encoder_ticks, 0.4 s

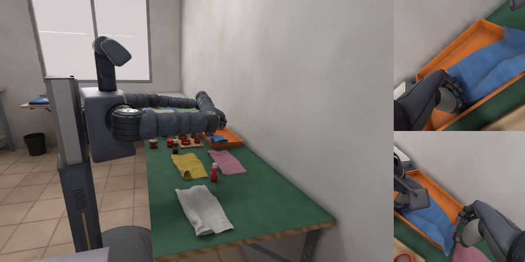R joints 85 6 -78 75 43 -87 74, 656 35 138, 7 3 -100, 99 -16 7, 26, tips 15 27 124, 21 67 125, 4 68 125, -13 67 122, -28 70 109. L joints 83 27 -88 53 85 -59 7, 707 193 22, -21 2 -98, -92 34 20, 11, tips 15 -34 124, 21 -60 125, 4 -60 125, -12 -61 122, -27 -63 109. Torso joints 601. Base. Camera -88 -931 522, 50 80 -33, 85 -52 3
3012,2122,1164,2898,2534,1061,2893,26,15,27,124,21,67,125,4,68,125,-13,67,122,-28,70,109,2987,2354,1047,2652,3015,1372,2132,11,15,-34,124,21,-60,125,4,-60,125,-12,-61,122,-27,-63,109,601,0,0,2048

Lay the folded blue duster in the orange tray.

3012,2121,1164,2897,2534,1061,2892,26,15,27,124,21,67,125,4,67,125,-13,68,122,-28,70,109,2985,2330,1054,2603,3024,1370,2103,12,15,-34,124,21,-60,126,4,-61,125,-13,-61,122,-27,-63,109,600,0,0,2048
